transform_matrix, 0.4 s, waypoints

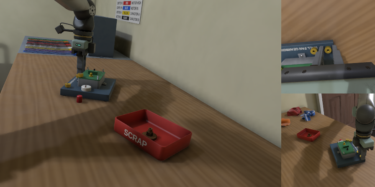R 592 436 39, 0 0 -100, 41 91 0, 21. Camera 449 -385 256, 42 85 -32, 91 -40 14
matrix: -0.913 0.407 0.000 0.592 0.407 0.913 -0.002 0.436 -0.001 -0.001 -1.000 0.039; gripper: 0.021

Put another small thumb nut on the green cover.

matrix: -0.913 0.407 0.000 0.593 0.407 0.913 -0.002 0.436 -0.001 -0.001 -1.000 0.045; gripper: 0.000
